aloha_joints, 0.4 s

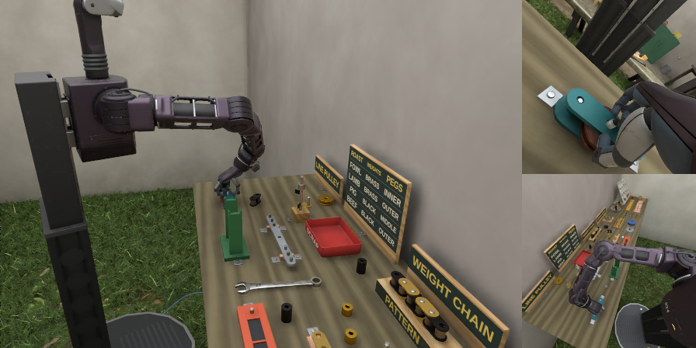R joints 89 20 -131 77 -40 68 52, 414 -77 24, -1 1 -100, -94 34 2, 16, tips 14 20 90, 14 60 91, 6 37 59, -9 33 53, -18 33 48. Torso joints 726. Base. Camera -120 -1154 593, 49 79 -37, 85 -53 0
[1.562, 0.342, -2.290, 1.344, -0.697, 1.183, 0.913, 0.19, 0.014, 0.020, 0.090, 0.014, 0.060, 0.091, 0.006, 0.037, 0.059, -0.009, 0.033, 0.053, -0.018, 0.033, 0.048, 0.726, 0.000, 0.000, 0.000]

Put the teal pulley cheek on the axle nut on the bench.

[1.636, 0.388, -2.285, 1.431, -0.693, 1.199, 0.946, 0.01, 0.015, 0.031, 0.086, 0.016, 0.047, 0.086, 0.006, 0.037, 0.056, -0.009, 0.034, 0.050, -0.018, 0.034, 0.045, 0.726, 0.000, 0.000, 0.000]
